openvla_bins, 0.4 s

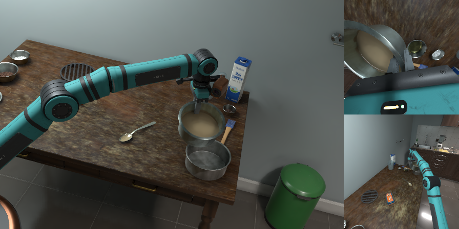R 98 -22 1646, -11 79 60, -21 -61 76, 14. Camera 1172, 13 -77 -62

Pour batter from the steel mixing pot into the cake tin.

148 123 125 146 127 133 0
